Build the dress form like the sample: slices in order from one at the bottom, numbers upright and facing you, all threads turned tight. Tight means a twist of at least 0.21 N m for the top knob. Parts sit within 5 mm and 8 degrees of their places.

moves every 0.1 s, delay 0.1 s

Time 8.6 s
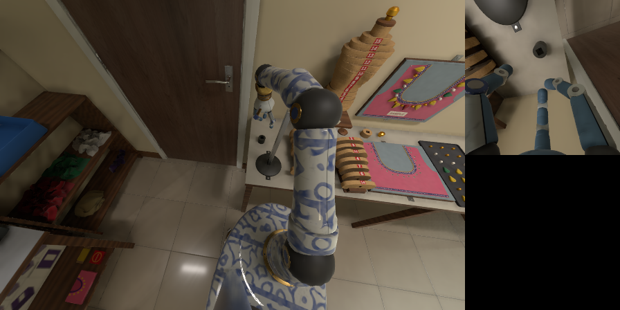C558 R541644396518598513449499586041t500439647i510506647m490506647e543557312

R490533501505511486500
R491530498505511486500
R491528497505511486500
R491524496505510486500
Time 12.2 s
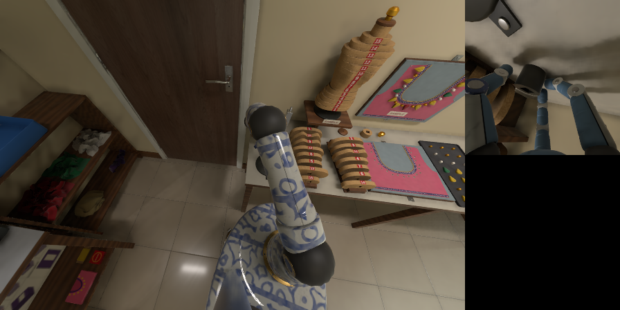C558 R560679393557579523463500593041t500439647i510506647m490506647e523574319

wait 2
Rt500525500i495497499m505497499
Rt500520503
Rt500517503
Rt500514502i496496498m504496498
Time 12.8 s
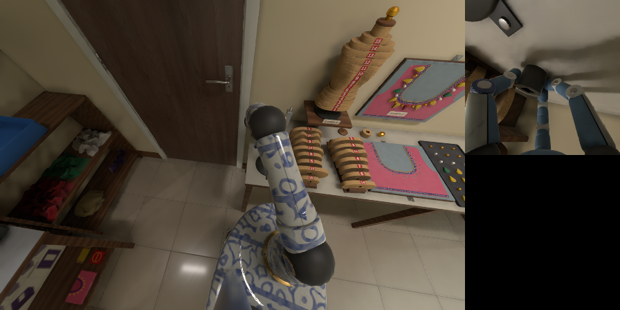C558 R560679393557579523463500593029t500453649i508506647m492506647e523574319

Rt500516501i493493496m507493496
Rt500519500i491490494m509490494
Ri489487492m511486492
Ri489485491m511485491
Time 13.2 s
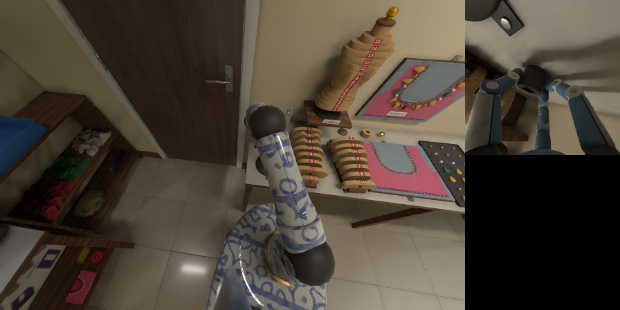C558 R560679393558579523463500593027t500455652i507506647m493506647e523574319

Ri489483489m511483489
hold
hold
R501494500
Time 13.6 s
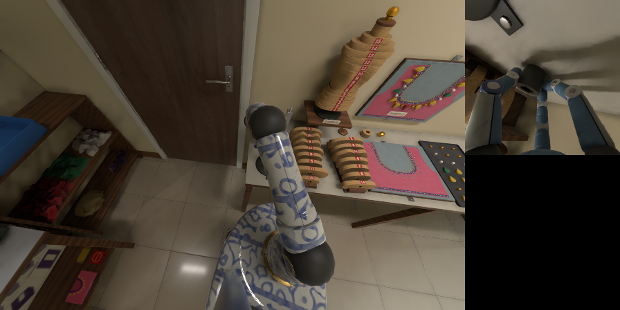C558 R560679393558579523463500593026t500453653i507504646m493504646e523574319

R500484500
R500473500
R499465499
R497458498
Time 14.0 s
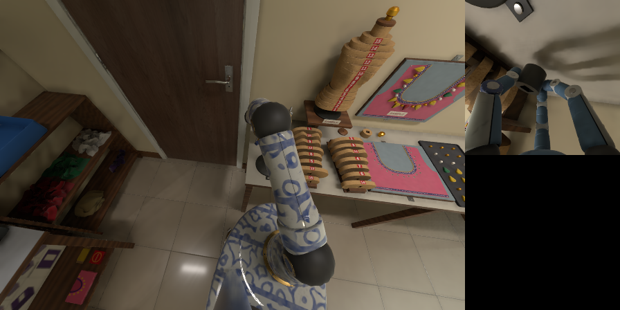C558 R560670393557579523463500593026t500452653i506504646m493503646e524569317

R495451496500501500500
R494448494500502499500
R494449493499502499500
R492449492499502499500
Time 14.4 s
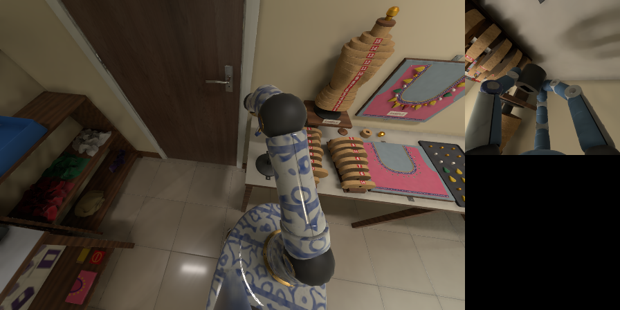C558 R558649391558578522464500593026t500452653i506504646m493503646e527557309

R492449491
R491450489500502499500
R491451488
R491451488500502499500
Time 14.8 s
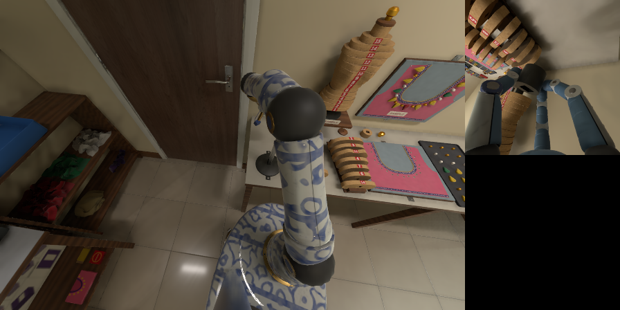C558 R554627386559578521466500594026t500452653i506504646m493503646e528548300

R492450487
R493450485499502500500
R494451483500502500500
R494452482500502499500
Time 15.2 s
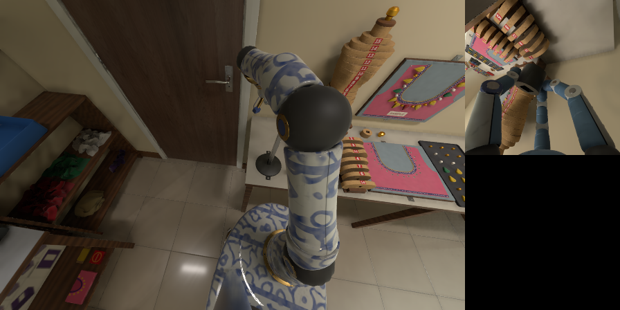C558 R550605380559578520468500595026t500452653i506504646m493503646e530541291

R494452480500502499500
R496454477500503500500
R497457474
R497466470500503501500
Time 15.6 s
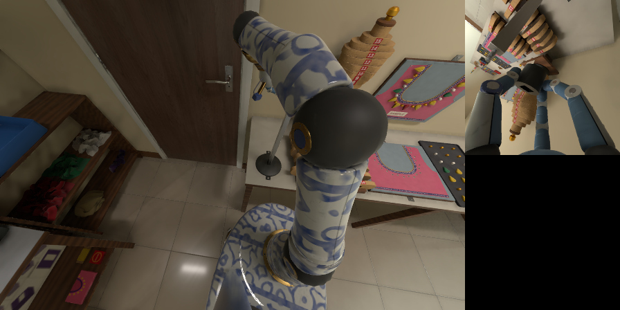C558 R548584370560578519471500596026t500452653i506504646m493503646e532536281

R497477467499504501500
R498489472
R499499480499502500500
R500502490
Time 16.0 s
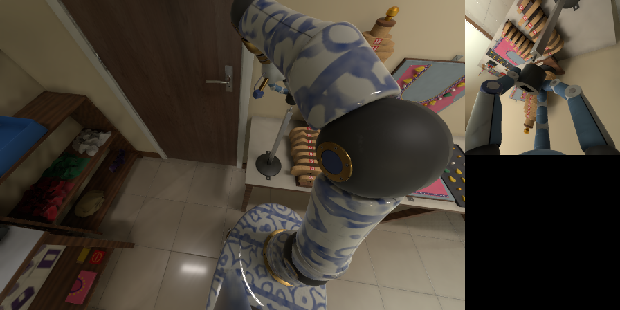C558 R547576357560579516474500597026t500452653i506504646m493503646e536531271

R500501497
hold
hold
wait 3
R501503500498502501500
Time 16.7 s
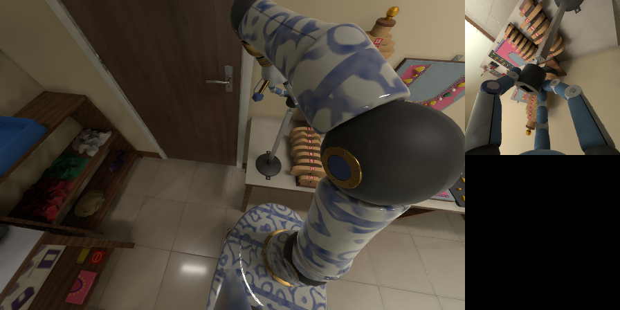C558 R547576356560579515475500597026t500452653i506504646m493503646e536531270

R502506501497504501500
R502508502496505501500
R502509501496504502500
R502512500497503502500
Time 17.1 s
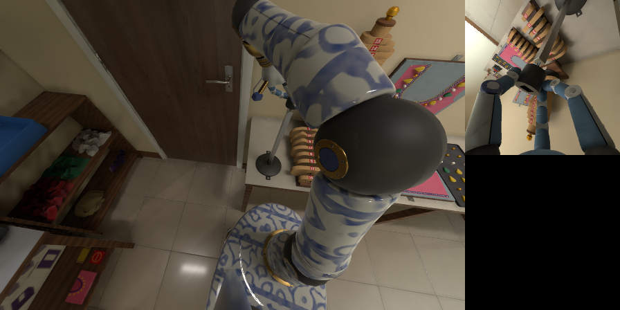C558 R547578356559580509480504598026t500452653i506504646m493503646e535532273

R501514501498502501500
R500515501
R500514500
R500513499500500500500
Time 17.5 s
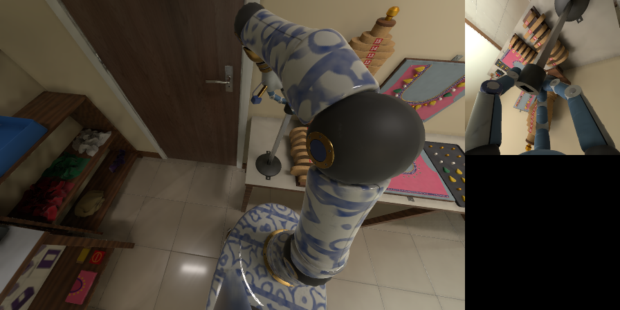C558 R548584356558581504483507598026t500452653i506504646m493503646e535533275

R500511499
R500506499
R500502499
hold
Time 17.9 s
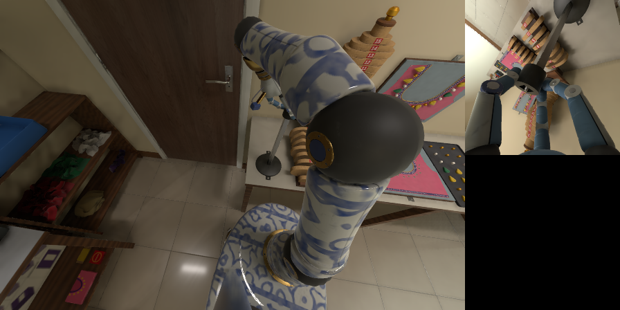C558 R548589356558581504483507598025t500452653i506503646m493502645e534533275

hold
hold
R500512500
R500526499
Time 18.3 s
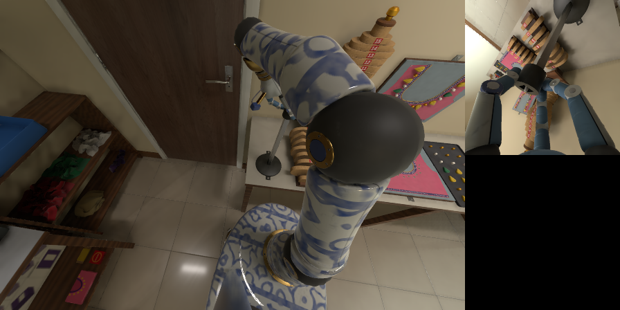C558 R548590356558581505483507598025t500452653i506503645m493502645e534533275

R500539500
R500549500
R500553499
R500554499
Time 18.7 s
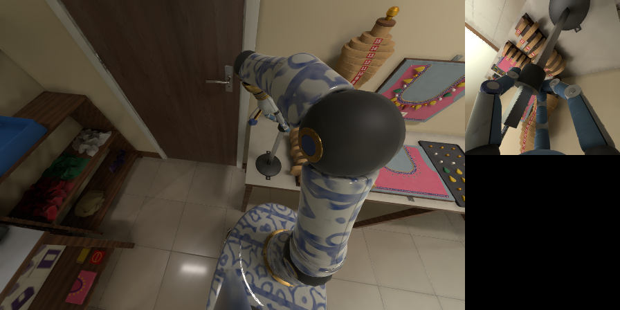C558 R548609356559581504483507598026t500452653i506503645m493502645e533534278

R500553499
R500554499
R500554499i498499500m503501500
R500554499m504502500
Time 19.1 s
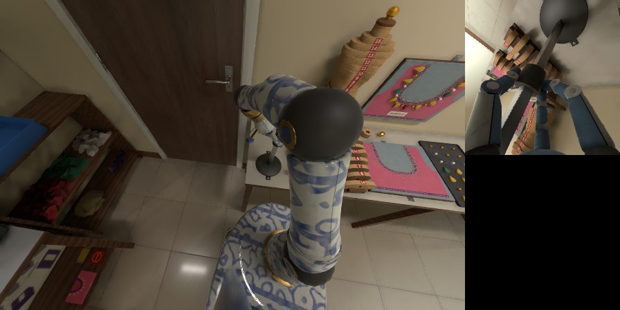C558 R548632356559581504483507598026t500452653i506504645m493503646e530538285

R500554500i497498499m505501499
R499554501i496494497m507496497
R499554502i494490495m508492495
R499551502i493486493m508488493
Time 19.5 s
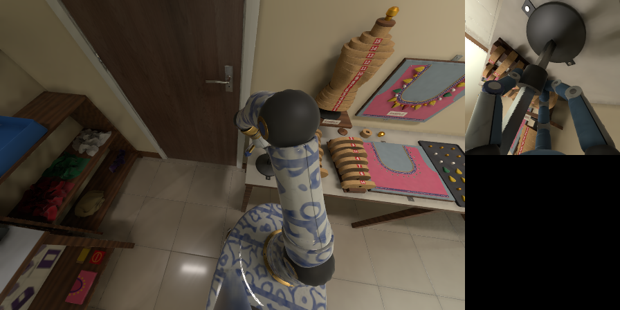C558 R548656356559581504483507598027t500455653i507507647m494507647e524546296

R499541502
R500530501
R500520500i498495498m502496498
R499513501i497493496m503494496
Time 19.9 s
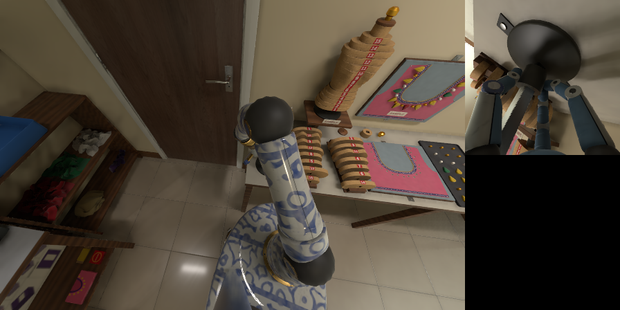C558 R548673356559581504483507598026t500454653i507506647m494505647e519556305

R499506501i496491495m504492495
Ri495489494m505489494
Ri494486493m507487492
Ri493484493m509486492
hold
R500499500
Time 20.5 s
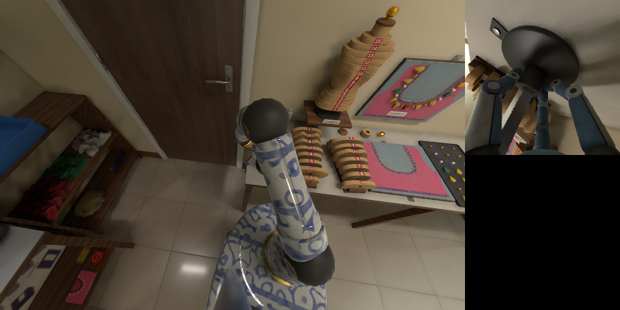C558 R548676356558581504483507598026t500453653i506505646m493504646e518558307

Rt500497499i506504500m494504500
Rt500476496i507505500m493505500
Rt500478496
Rt500480495i507504500m494504500
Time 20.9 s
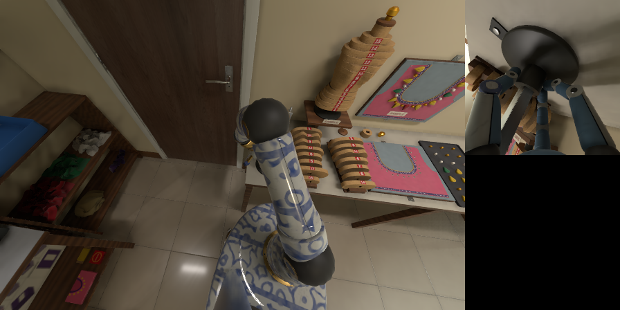C558 R548675356558581505483507598034t500448652i509506645m490506645e518558307

Rt500494496i502500501m499500501
Rt500504498i499498501m501499501
Rt500509499m503498501
Rt500509500
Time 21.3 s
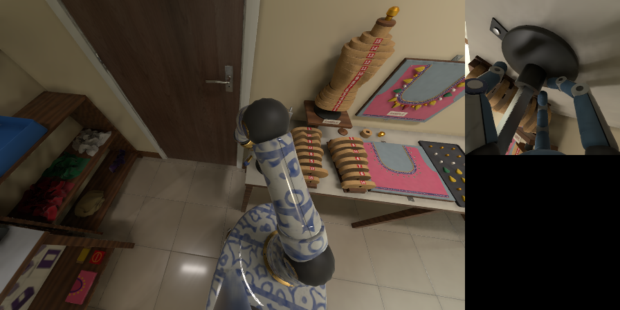C558 R548675356558581505483507598052t500431647i514509646m486508646e518558307

hold
hold
Rt500501500
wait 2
R495493500t500509500i511506500m489506500
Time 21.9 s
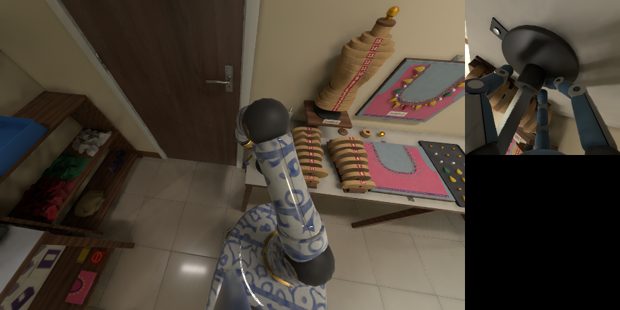C558 R548675356558581504483507598042t500440647i512507647m488507647e518558307

R489485499t500514500
R484478498t500514500
R481473498t500512500
R480469496500500501500t500512500
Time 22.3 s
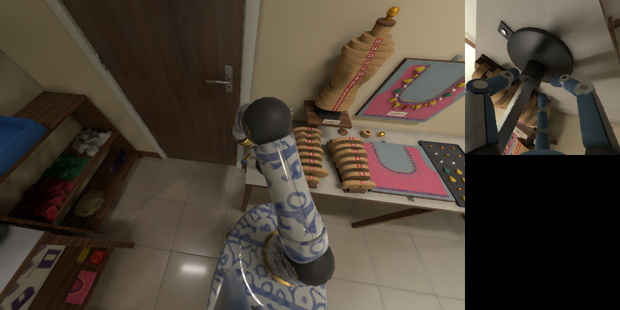C558 R544669356558581505483507598048t500452647i521512647m479512647e518555303

R481465493501499501500t500512500
R485460486504498503500t500513500
R489455480507497506500t500507500i499499500m501500500
R493452476508496508500t500506497i491495496m509495496
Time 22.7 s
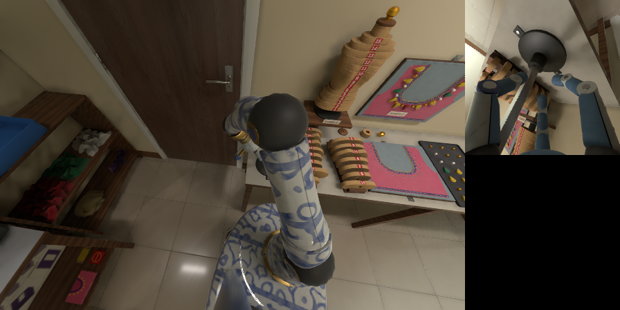C558 R536654352556582508481503598041t500466647i523513647m478513647e521545292

R497453477508496510500t500503500i500500499m499500500
R499453481508496512500t500504499i498499499m502498499
R501456489507496514500t500509498i493496497m507496497
R502467504503497515500t500501500i503502501m497502501
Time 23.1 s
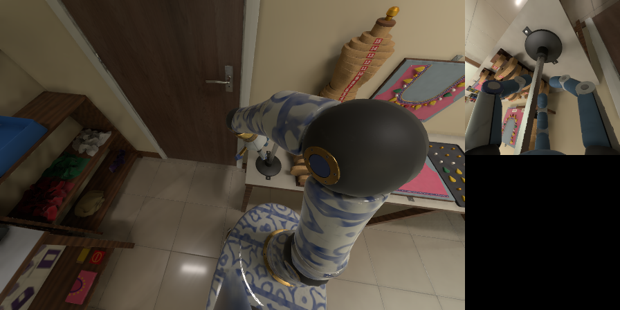C558 R533633343542588523475487596033t500472646i520511645m480511646e534531269

R503480520499498514500t500500501
R505493537496499513500t500497502i507504503
R508503547494501512500m497502501
R512512551493502508500
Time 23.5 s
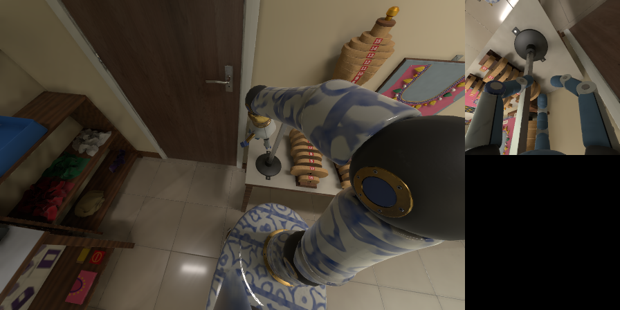C558 R533624351521595524475481595034t500474646i521512646m478512646e540529265

R516518550492503505500
R519523546493504501500
R524526542495506497500
R529527536497507493500e492531544
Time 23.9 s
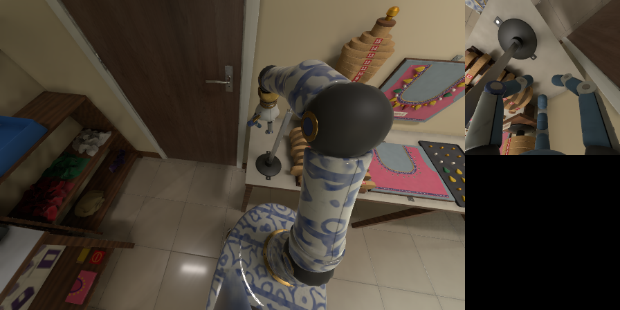C558 R539631372514598512481491598036t500474647i522513647m478513646e537539289

R533528531498507490500
R535528525499508487500
R537526520499508484500
R537523515499508482500
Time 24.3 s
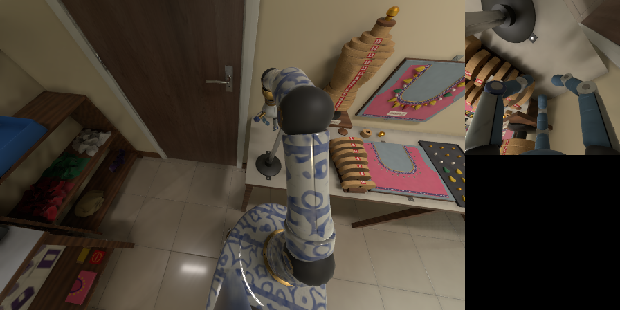C558 R554642385527596505491498600036t500474647i522513647m478513646e534552306

R534520512500508482500
R532517509500508482500
R531515507500508482500
R528512505500507483500
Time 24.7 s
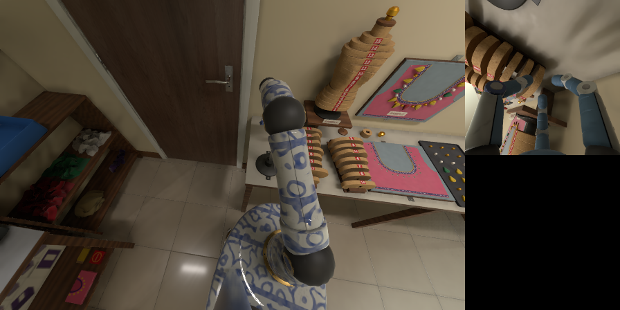C558 R570651391550586498503500600036t500474647i522513647m478513646e530566317

R523509504499506485500
R517505502499505488500
R511503501500503492500
R505500500500501495500
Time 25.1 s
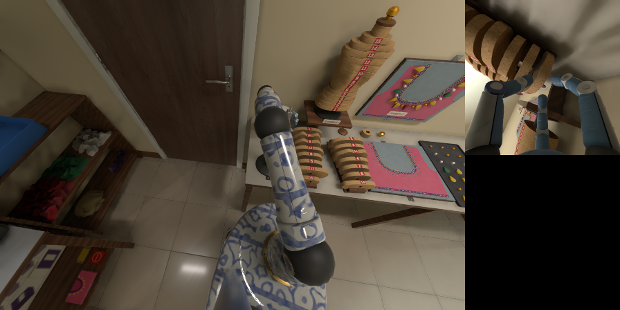C558 R580655392567574491513500599036t500474647i522513647m478513646e528578323

R501500500
R500500500
hold
hold
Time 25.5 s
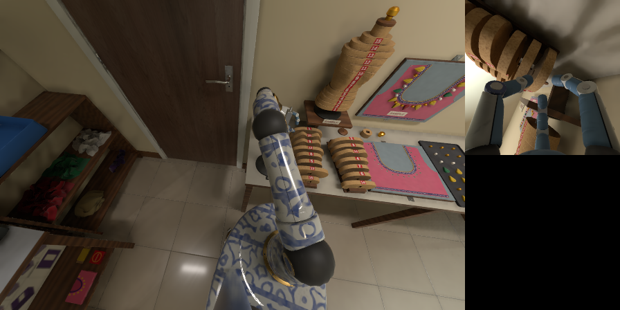C558 R582655392570571490514500599036t500474647i522513647m478513646e527580324

hold
R501501500
R503502500500501500500
R504503500
R504504501500501501500
R504504501
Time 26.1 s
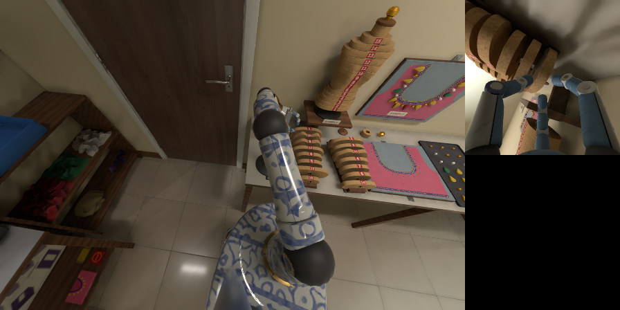C558 R583656392570571490515500599036t500474647i522513647m478513646e527581324

R504503500
R503503500
R504503500
R504504501
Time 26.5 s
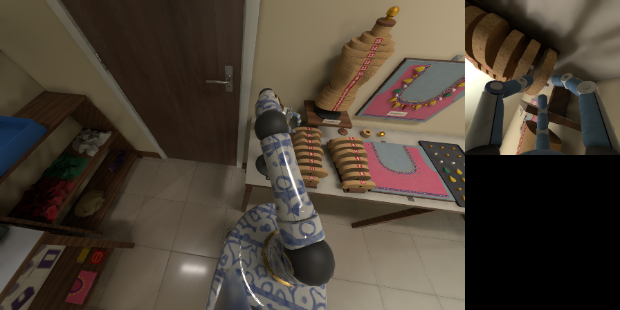C558 R584657393570571489515500599036t500474647i522513647m478513646e529582325

R504504500
R504503500
R504503500
R503503500
